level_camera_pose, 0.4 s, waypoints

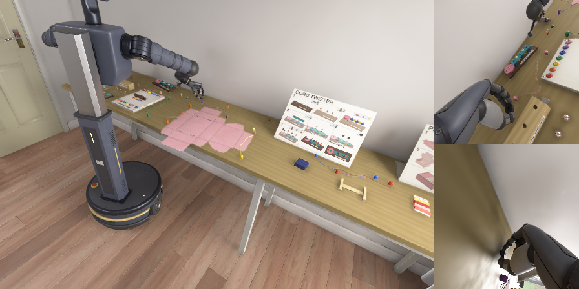R -71 710 1587, 46 67 -58, 79 0 62, 10, tips 15 28 125, 15 63 126, 7 44 66, -10 41 59, -22 41 54. L -660 591 1709, 0 100 0, -84 1 -54, 19, tips 15 -30 125, 24 -63 125, 6 -64 126, -9 -41 62, -21 -39 57. Base. Camera 723, 5 59 81, 100 -8 0
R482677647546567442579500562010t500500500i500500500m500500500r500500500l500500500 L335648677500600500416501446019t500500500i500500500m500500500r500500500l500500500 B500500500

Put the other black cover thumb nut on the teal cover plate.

R482678647545567442579500562017t500495500i500505500r500499500 L335648677500600500416500445004t500497499i500502499m500502500 B500500501
